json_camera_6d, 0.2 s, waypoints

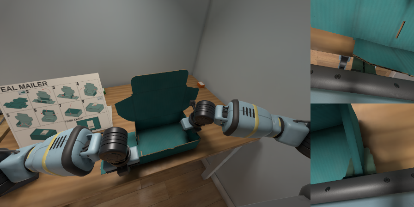R 167 134 604, -9 48 87, 96 -19 21, 9. L -113 261 451, -1 72 69, 96 -19 21, 0. Base. Head -8 42. Camera 1327, 0 -74 -67
{"right": {"position": [0.167, 0.134, 0.604], "rotation": [-0.269, -0.853, 0.447, 0.959, -0.195, 0.206], "gripper": 0.009}, "left": {"position": [-0.113, 0.261, 0.451], "rotation": [-0.278, -0.665, 0.693, 0.960, -0.187, 0.207], "gripper": 0.000}, "base": [0.000, 0.000, 0.000], "head": [-0.138, 0.733]}

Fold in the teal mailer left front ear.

{"right": {"position": [0.168, 0.151, 0.612], "rotation": [-0.271, -0.857, 0.439, 0.958, -0.199, 0.205], "gripper": 0.007}, "left": {"position": [-0.119, 0.241, 0.474], "rotation": [-0.279, -0.664, 0.694, 0.960, -0.186, 0.208], "gripper": 0.005}, "base": [0.000, 0.000, 0.000], "head": [-0.140, 0.733]}
